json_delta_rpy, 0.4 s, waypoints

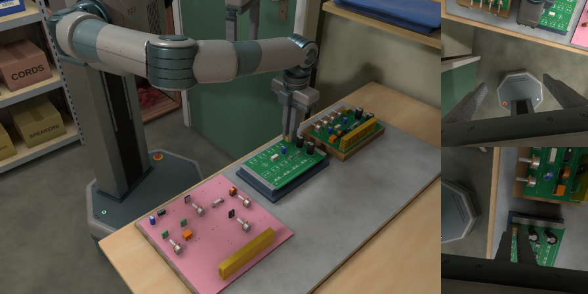R 655 -74 64, 0 0 -100, 92 -38 0, 11. L 471 -2 265, 0 0 -100, 0 -100 0, 128. Base. Camera 910 -940 753, -37 67 -64, 88 47 -2

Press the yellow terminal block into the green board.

{"right": {"position": {"x": -0.2, "y": 0.0, "z": -0.3}, "rotation": {"roll": 0.0, "pitch": 0.1, "yaw": 0.0}, "grip": 0.20}, "left": {"position": {"x": 0.2, "y": 0.1, "z": -0.1}}}
